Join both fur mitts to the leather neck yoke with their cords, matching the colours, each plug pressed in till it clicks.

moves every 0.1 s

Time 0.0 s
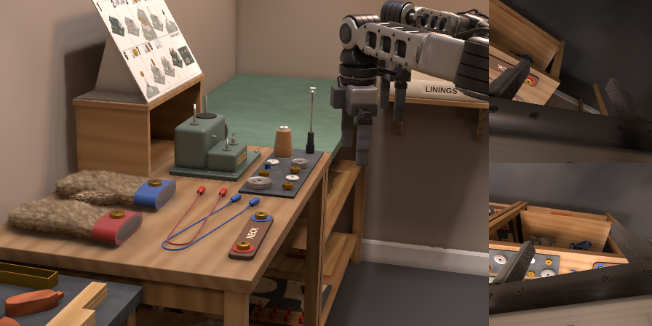C517 R581605695500600500510500401110e634565742 L549603602500600500510500401110e588551541

hold
B502500497
B509500488
B517500475
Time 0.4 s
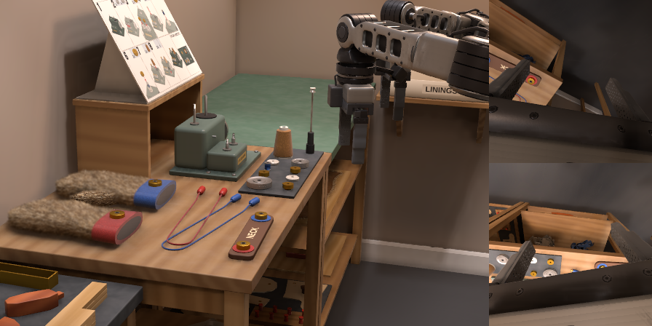C517 R581605697500600500508500400110e634565742 L547602604500600500508500400110e585551542

R499501501 L498501501 B526499463
B533498452
B540498443
L500501501 B545498435
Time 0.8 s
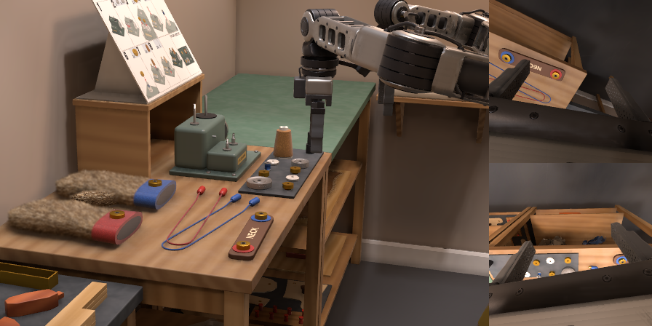C517 R579605709500600500492500400110e639566745 L531602623500600500492500400110e562551554

R500500500 B549497430
L500500501 B551496426
B552496424
B552496425
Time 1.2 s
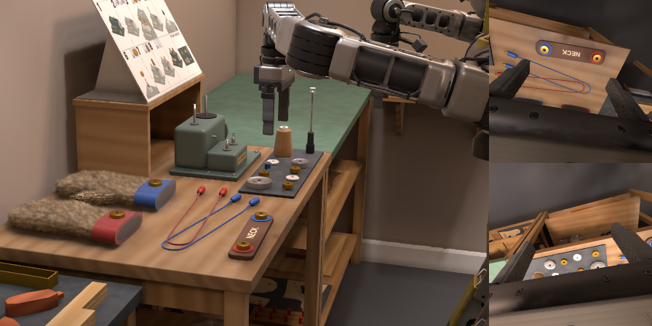C517 R580605724500600500473500404110e646566747 L515603649500600500473500404110e528552579

B550497428
B546497432
B542497439
B536498447
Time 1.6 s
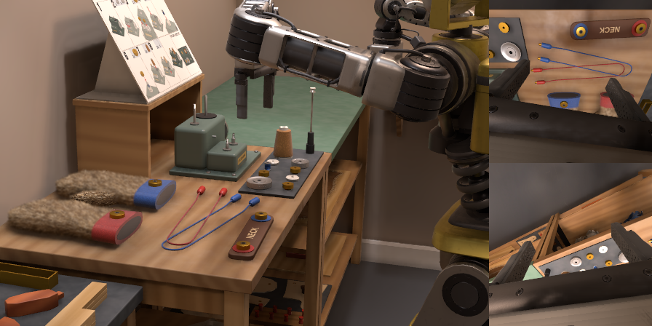C517 R584605741500600500451500413110e653566749 L504603683500600500451500413110e503551608

B529499457
B522499468
B514500481
R500500500 L500500499 B505500492
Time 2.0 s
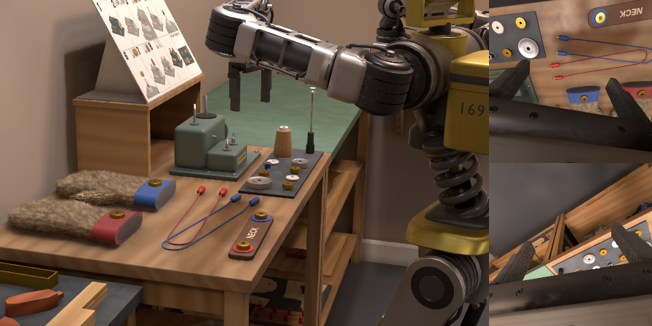C517 R586606747500600500444500417110e657566749 L502603696500600500444500417110e493551624

R499500499
L500499498
hold
hold
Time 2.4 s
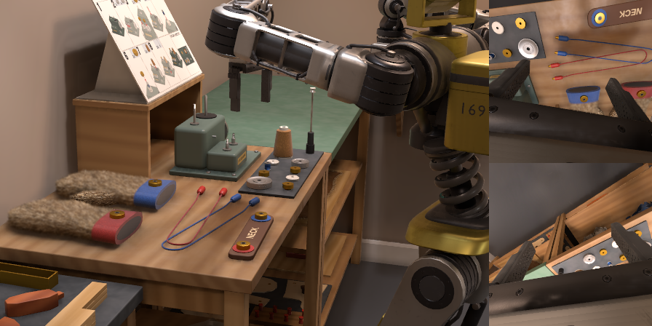C517 R587606747500600500444500417110e657565748 L503603696500600500444500417110e493551624

hold
hold
L497504502501495498496
L494508505502489495490
L490513508503483492500
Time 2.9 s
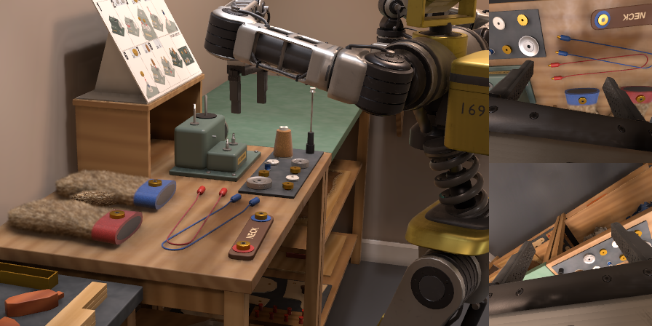C517 R587605747500600500444500417110e657565749 L501604697503600502451503413100e492553624

L488516510504478490493
L487518511504475490500
L487518512505475490492
L487517512505475489500
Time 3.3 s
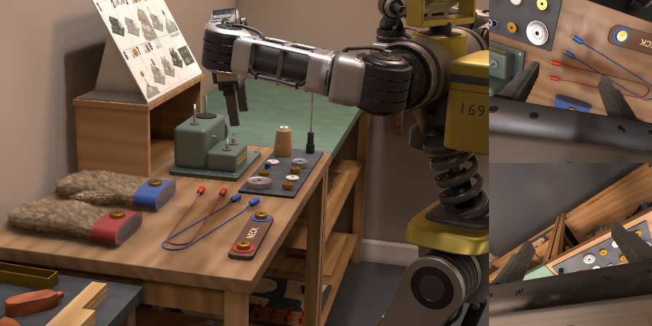C517 R587605747500600500444500417110e657565749 L496612701516598512486514402085e490560623

L486517512505475489493
L486518512505475489500
L487518511505475489493
L487518511504475489500
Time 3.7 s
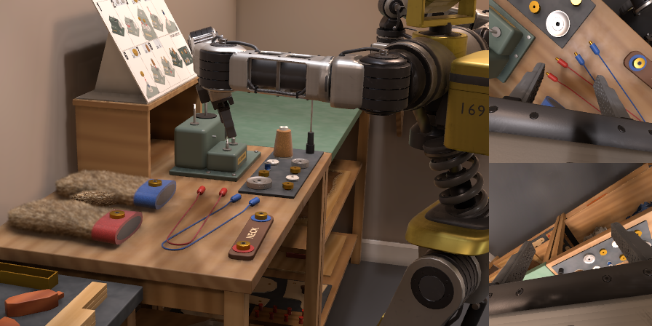C517 R587605747500600500444500417110e657565749 L490619706525594525522520404071e489568621

L486518512504475490493
L486518512505475490500
L487518511505475489493
L487519511505475489500
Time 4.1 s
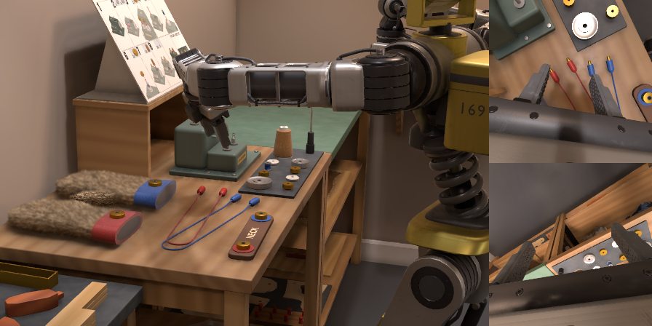C517 R587605747500600500444500417110e657565749 L484628712527586543563518425057e489576618

L486520512505475490493
L486523512505475490500
L487527511504475489496
L487532510504476490500
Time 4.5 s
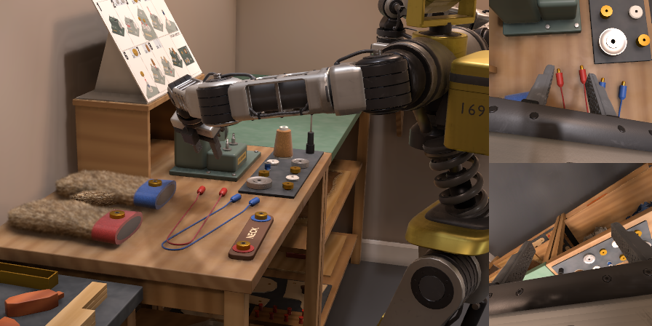C517 R587605747500600500444500417110e657565749 L478638717521578558589509456046e489584617

L489534510504479491500
L491530508503484493500
L494522506502489495500
L497511503501494498500
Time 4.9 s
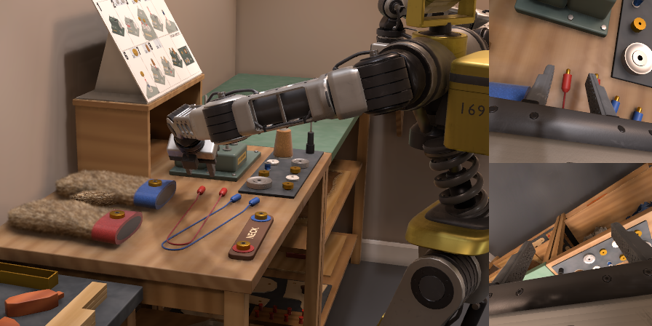C517 R587605747500600500444500417110e657565749 L473651720513574566598500480046e493592619

L500503501501498500497
L500500500500500500497
L500500499500500500500
hold
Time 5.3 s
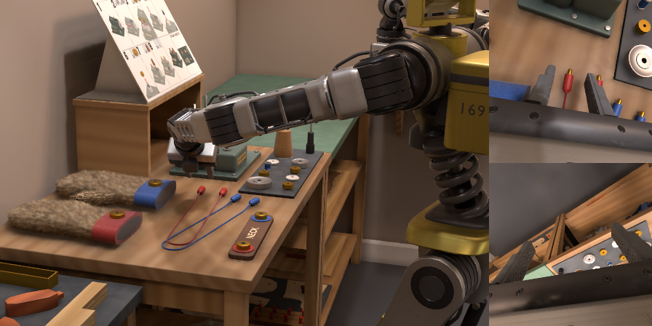C517 R587605747500600500444500417110e657565749 L473652720512573567598500482043e493593619

hold
hold
L500510500500500500492
L500520499500500500486
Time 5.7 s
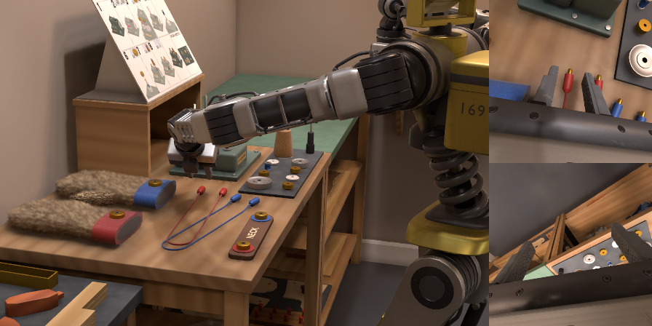C517 R587605747500600500444500417110e657565749 L473653720512573567598500482035e493593619

L501522498
L501519498
L501511499
L500504500
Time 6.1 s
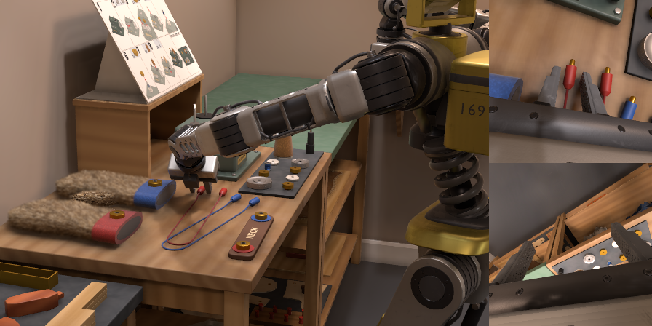C517 R587605747500600500444500417110e657565749 L474661720512573567598500482029e496598621

hold
L500500500500500500471
hold
hold
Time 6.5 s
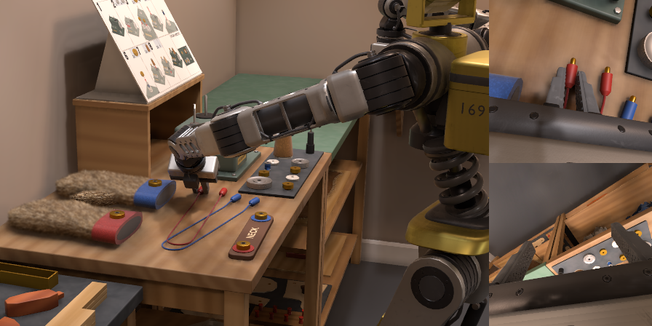C517 R587605747500600500444500417110e657565749 L474661719513573567598500482015e496598620

hold
hold
hold
hold
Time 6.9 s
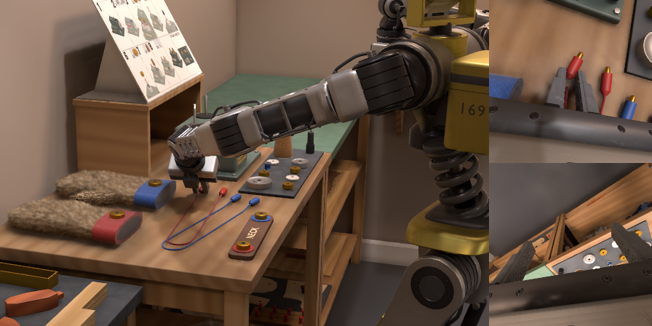C517 R587605747500600500444500417110e657565749 L474661719513573567598499482015e496598621

hold
hold
hold
hold
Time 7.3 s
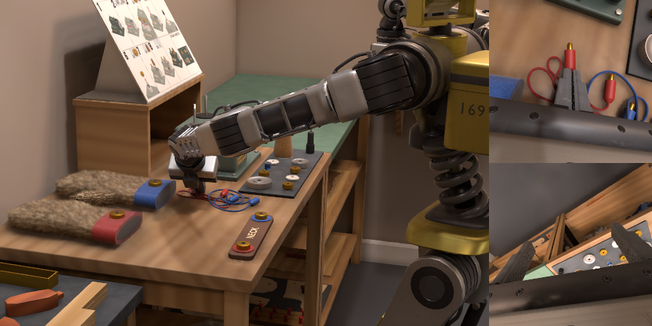C517 R587605747500600500444500417110e657565749 L473661720512573567598500482001e496598621

hold
hold
hold
hold
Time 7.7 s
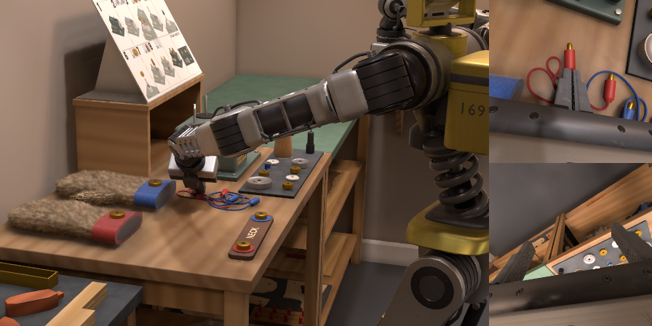C517 R587605747500600500444500417110e657565749 L474661720512573567598500482001e496598621

hold
L497490495497502503500
L494477490493504505500
L489465484489506508500e484462492
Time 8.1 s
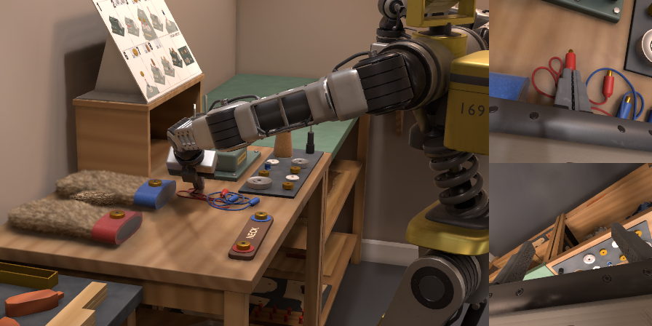C517 R586605747500600500444500417110e657565749 L472656717511577563598503479001e493593619

L487460477486509511500
L483461470483511514500
L481468466481512515500
L479478463480512516500
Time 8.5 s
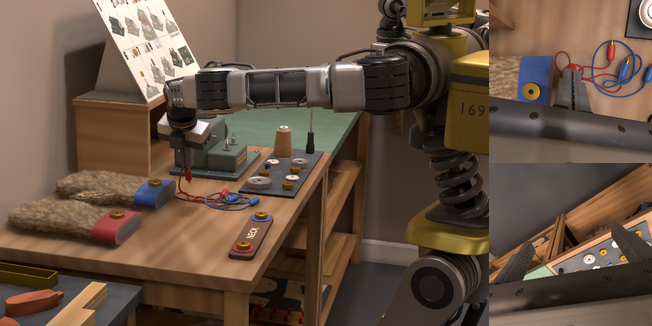C517 R587605747500600500444500417110e657565749 L465640705502591541592515462001e488575616

L478488462480512516500
L478495461480512516500
L478498460480512516500
L477500460480512516500
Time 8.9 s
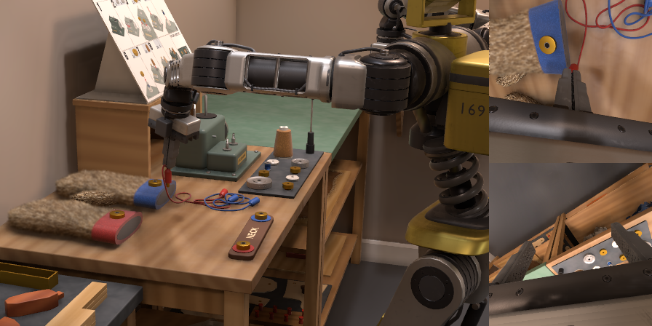C517 R587605747500600500444500417110e657565749 L456637688484598513578521441001e486567613

L477500460480512516500
L477500460480512516500
L477500460481512515500
L477500460481512515500
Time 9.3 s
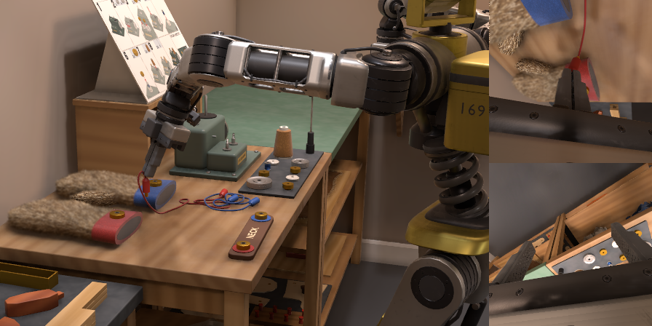C517 R587605747500600500444500417110e657565749 L446637670461592490561517422001e486562610

L478501460480511516500
L479503463481511516500
L480506466483510514500e498504491
L485508474487508510500e497512489
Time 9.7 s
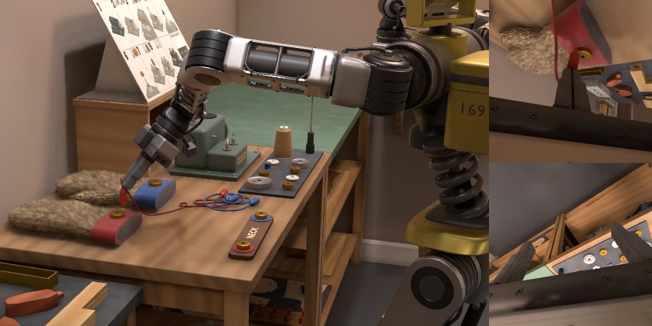C517 R587606747500600500444500417110e657565749 L436638653439575474544505410001e485561606

L491509483491505507500e497516492
L496507492
L499506497499501500500
hold
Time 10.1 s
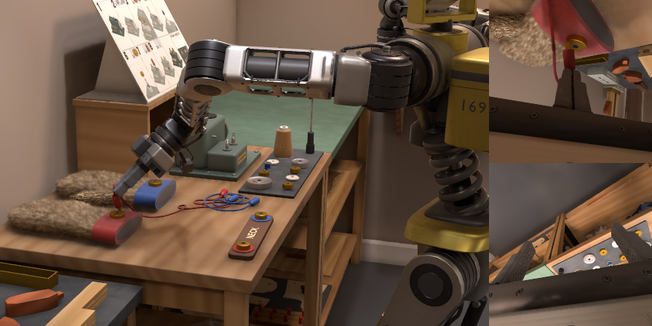C517 R587606747500600500444500417110e657564748 L434639648432568472539500408001e484565604

hold
hold
L502491500501499498500
L503479500504498496500
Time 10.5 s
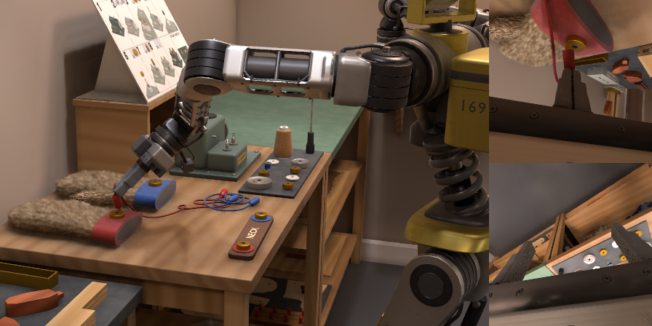C517 R587606747500600500444500417110e657565748 L434638648433568472539500408001e484564603

L508480498510495491500
L515491496515492485500
L518497496517490482500
L518498497518490482500
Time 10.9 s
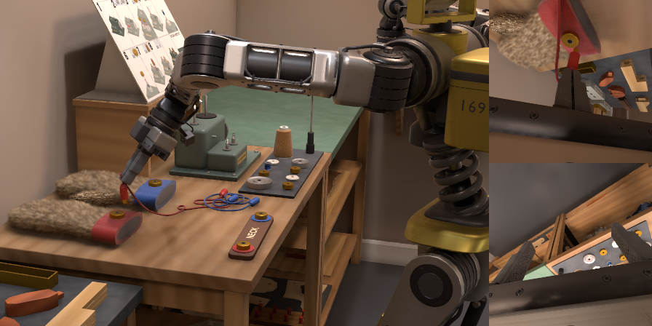C517 R587605747500600500444500417110e657565748 L439633647450584481549510414001e484560592

L518498496519490482500
L519498496519490481500
L518499495518490481500
L518499495518490481500
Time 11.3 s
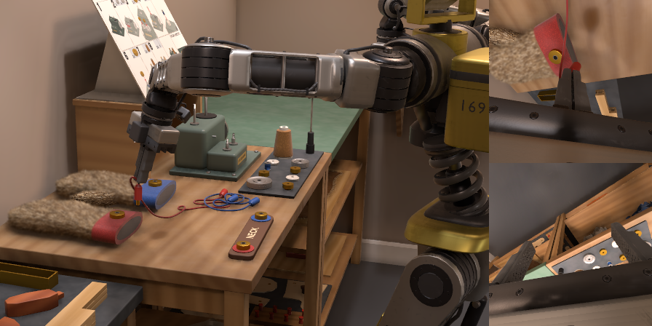C517 R587605747500600500444500417110e657565748 L447632645477597502566517426001e485561578

L519499495518490482500
L518500496518491482500
L518505496518491481500
L518512495518490481500
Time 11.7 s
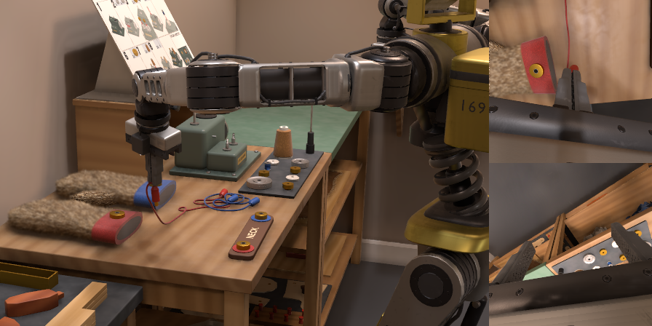C517 R587605747500600500444500417110e657565748 L456632643502596528580515442001e488566565

L519521495518490482500
L518527496518491482500
L515531496516492484500
L513533496513492487500
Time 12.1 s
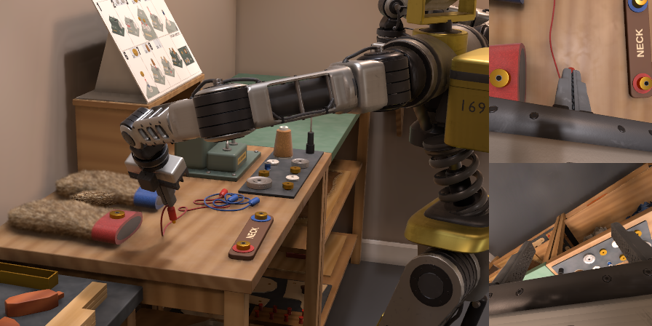C517 R587605747500600500444500417110e657565748 L463643641520582553590506457001e492575557

L510529497510494490500e503514498
L507521498507496493500
L504511499
L502506499
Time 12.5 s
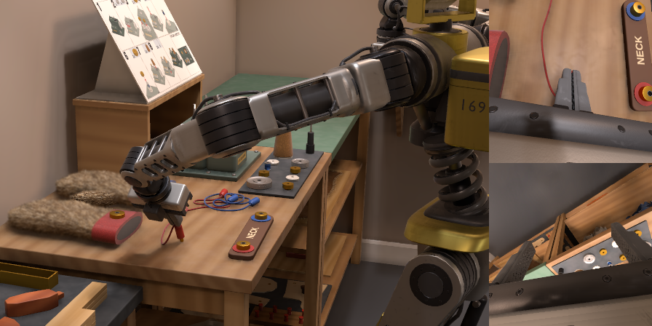C517 R587605747500600500444500417110e657564748 L466651641524573564593501464001e494579556

hold
hold
hold
L499506491499501499500
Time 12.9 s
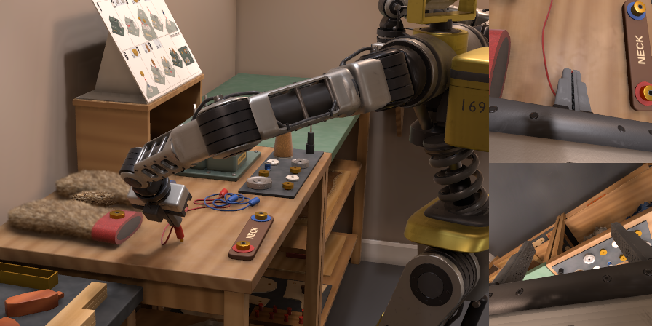C517 R587606747500600500444500417110e657564748 L466651640524573564593501464001e494579556

L495507482
L493510481
L495513483
L497515487
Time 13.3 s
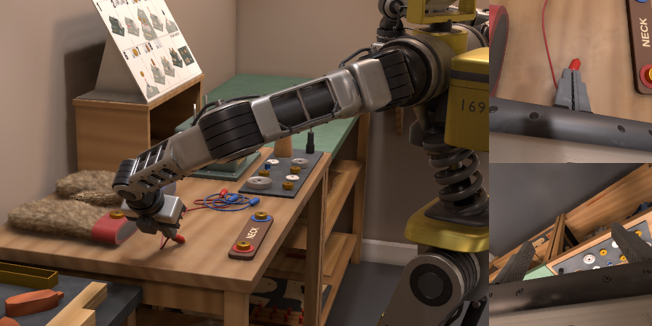C517 R587605747500600500444500417110e657564748 L464656633525573564593500463001e495581554

L498514491500500500540
L499509496500500500540
L499503499499500500539
L500500500
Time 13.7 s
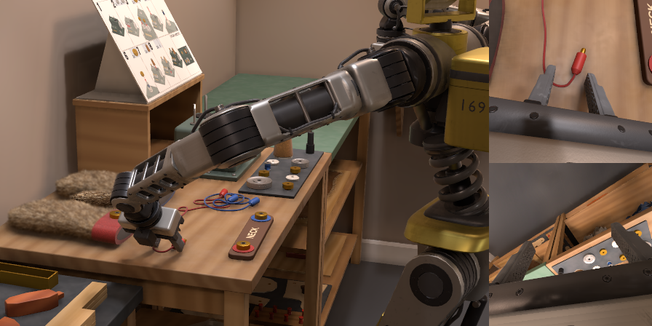C517 R587605747500600500444500417110e657564748 L463660630525573563593500463044e495582555

L501498500
L502490504
L503481508
L505482513
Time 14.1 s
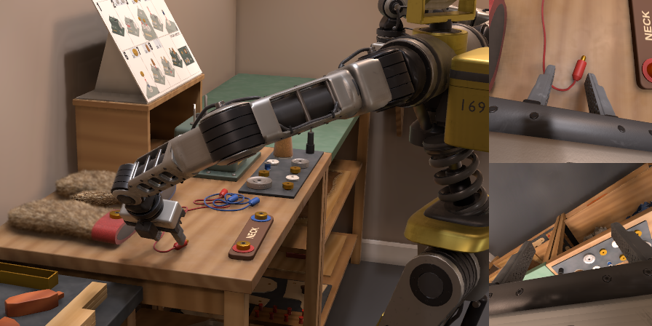C517 R586605747500600500444500417110e657564748 L464656632525573563593500463044e495580554

L507489516
L504496511
L501499504
hold
hold
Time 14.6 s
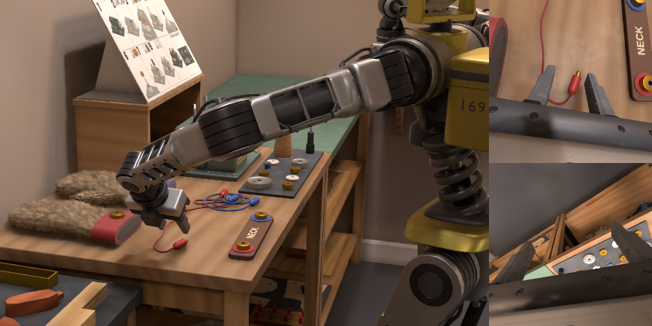C517 R587605747500600500444500417110e657564748 L465653637525573563593500463044e495580554

L503501498501505500500
L505503496500510500491
L505508495500512500500
L506514495500512500485
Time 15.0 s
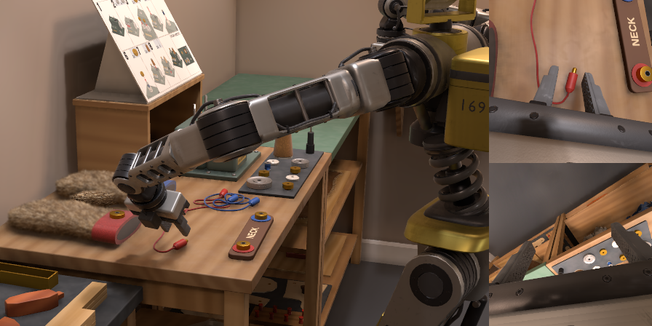C517 R587605747500600500444500417110e657564748 L467654635533573560588500452035e494581556

L504518497500507500500
L501517499
L500510500
L500503500
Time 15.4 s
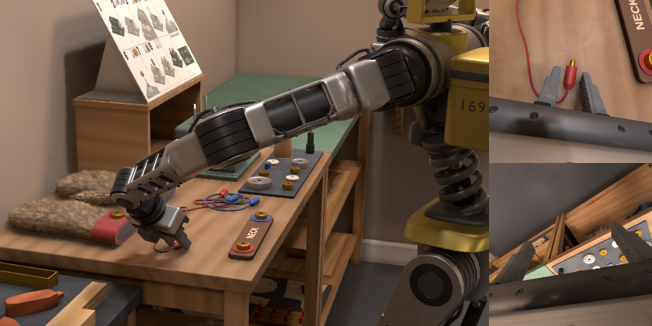C517 R587605747500600500444500417110e657564748 L468661634536573558585500447029e493584559

hold
L500500500500500500471
hold
hold
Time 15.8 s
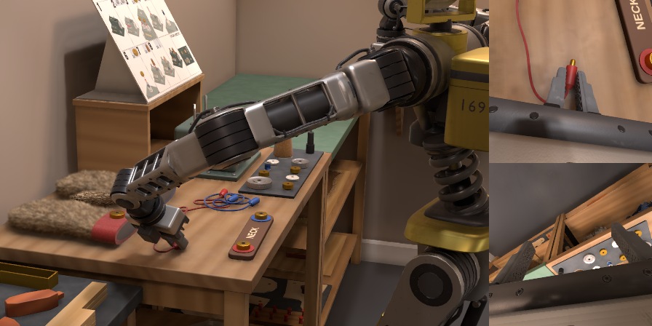C517 R587605747500600500444500417110e657564748 L468661634536573558585500447014e493584559

hold
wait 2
L497488501497502503500
L494475502494503507500
L489462504490505513500e495472498
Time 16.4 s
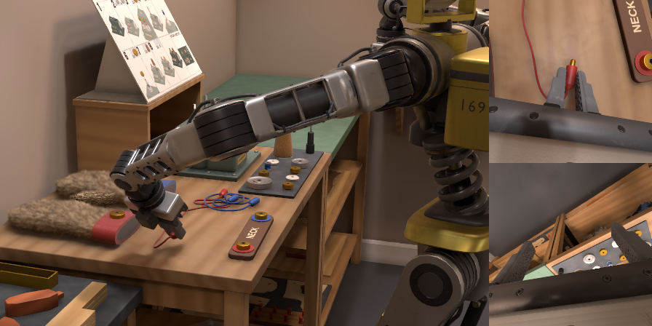C517 R586605747500600500444500417110e657564748 L466654635532579552583503444014e493581559

L486457506486506517500
L483461507484507519500
L481470508483508520500
L480482509482508521500
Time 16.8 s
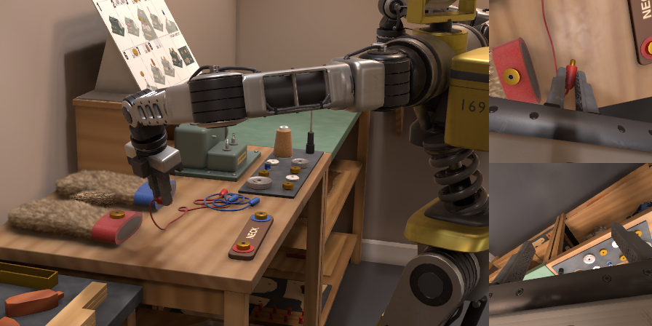C517 R587605747500600500444500417110e657564748 L458638638511596527574511433014e490569562

L479491509482508522500
L479497509482508522500
L478499509482508522500
L478500509482508521500
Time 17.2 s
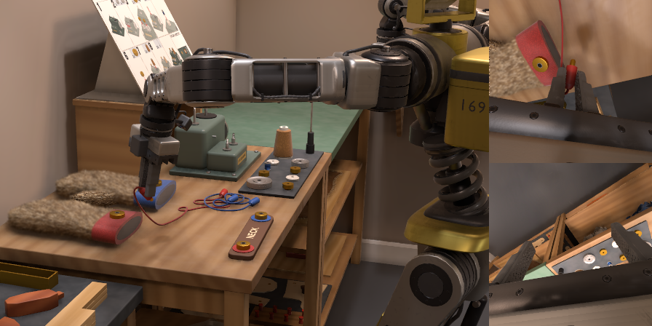C517 R587605747500600500444500417110e657564748 L449637642480598500561512421014e485565575

L478500509482508521500e495491535
L478501509482509522500
L478501509483509522500
L480503508483508520500
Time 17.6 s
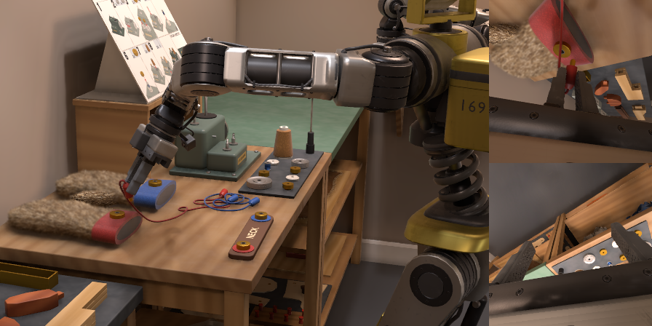C517 R587605747500600500444500417110e657564748 L439637646449584480546507412014e483563591

L482505507484507519500
L486507506488505515500
L491509504492504510500
L495506502
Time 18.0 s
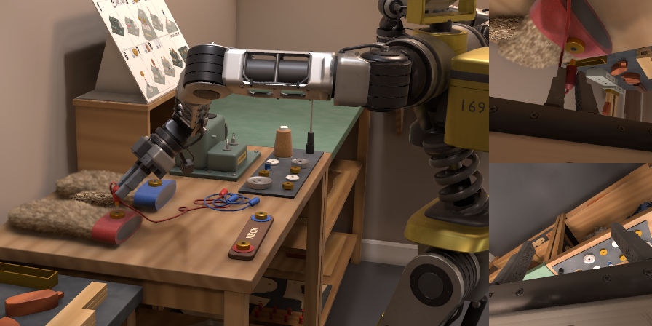C517 R587605747500600500444500417110e657564748 L434640648432568471539500408014e484566603

L499502501499501501500
L501500500
L501500500500500500500
hold
L500501500
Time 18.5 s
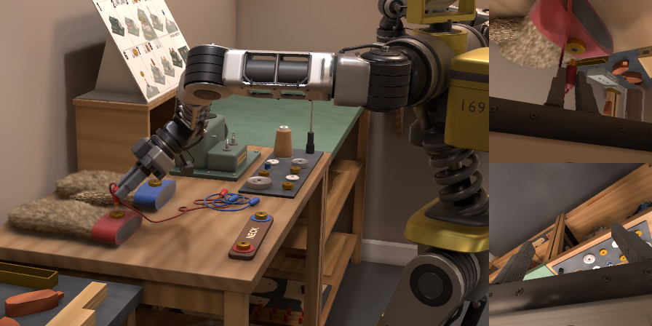C517 R587605747500600500444500417110e657564748 L434640648432567471539500408014e484567603

L500504500
L500508501
L500509501
L500507500
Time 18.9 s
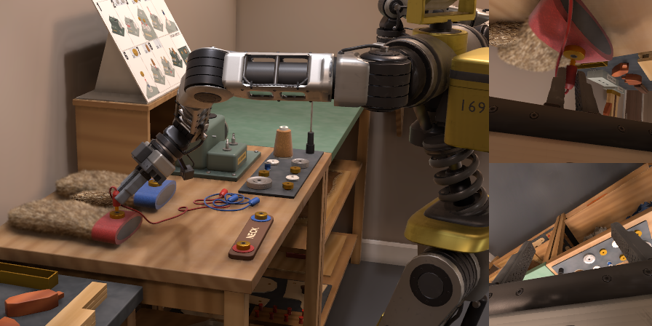C517 R587605747500600500444500417110e657564748 L434643649432567471539500408014e484568604

L500506500
L500507500
L501509500500500499500
L501512499500500498500
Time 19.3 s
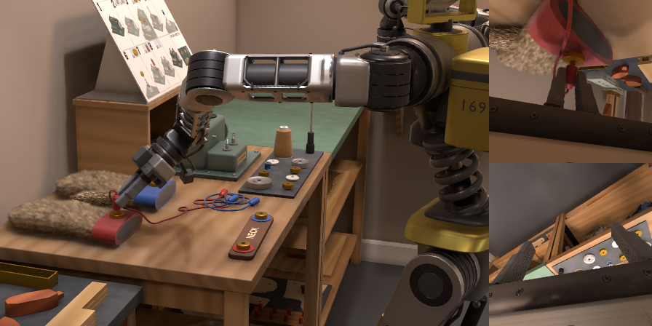C517 R587605747500600500444500417110e657564748 L434645649432567471539500408014e484570605

L501515498500500497500
L501517498500500496500
L501517498
hold
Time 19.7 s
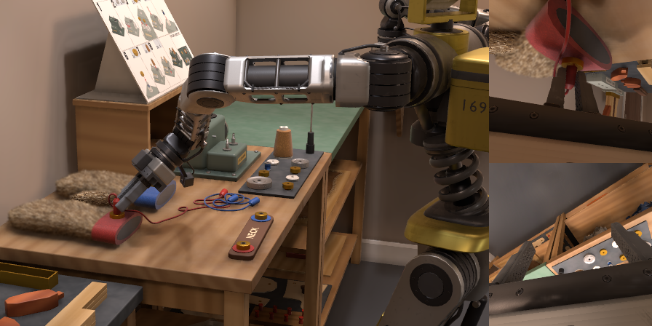C517 R587605747500600500444500417110e657564748 L434647649432567471539500408014e485571606

hold
hold
L501508498500500497500
L500504499500500499500
L500502500
